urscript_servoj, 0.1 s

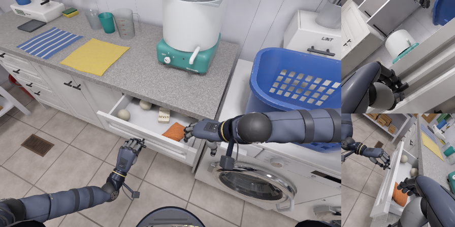R joints 81 56 -110 135 43 -43 40, 366 -100 204, 0 0 -100, 56 83 0, 85, tips 15 -3 125, 21 96 126, 4 97 126, -13 97 122, -28 98 106. L joints 16 37 -83 74 -110 -66 153, 449 135 33, 82 -37 -44, -39 18 -90, 2, tips 15 -40 124, 21 -59 125, 3 -57 125, -13 -59 121, -27 -56 109. Torso joints 785. Base. Head 0 54. Camera 122 0 727, 59 0 -81, 0 -100 0
servoj([1.4175, 0.9764, -1.9204, 2.3569, 0.7509, -0.7551, 0.6905]) # right
rq_move(30) # right
set_thumb([0.015, -0.003, 0.125]) # right
set_index([0.021, 0.096, 0.126]) # right
set_middle([0.004, 0.097, 0.126]) # right
set_ring([-0.013, 0.097, 0.122]) # right
set_little([-0.028, 0.098, 0.106]) # right
servoj([0.2784, 0.6499, -1.4443, 1.2993, -1.9222, -1.1586, 2.6745]) # left
rq_move(248) # left
set_thumb([0.015, -0.040, 0.124]) # left
set_index([0.021, -0.059, 0.125]) # left
set_middle([0.003, -0.057, 0.125]) # left
set_ring([-0.013, -0.059, 0.121]) # left
set_little([-0.027, -0.056, 0.109]) # left
set_torso([0.785])
set_base([0.000, 0.000, 0.0000])
set_head([-0.0011, 0.9409])

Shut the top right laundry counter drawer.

servoj([1.4186, 0.9763, -1.9212, 2.3532, 0.7554, -0.7515, 0.6868]) # right
set_little([-0.028, 0.097, 0.106]) # right
servoj([0.3422, 0.5760, -1.4269, 1.2198, -1.8967, -1.0953, 2.6951]) # left
rq_move(255) # left
set_thumb([0.019, -0.069, 0.109]) # left
set_index([0.020, -0.046, 0.120]) # left
set_middle([0.004, -0.047, 0.119]) # left
set_ring([-0.012, -0.053, 0.119]) # left
set_base([0.000, 0.000, 0.0003])
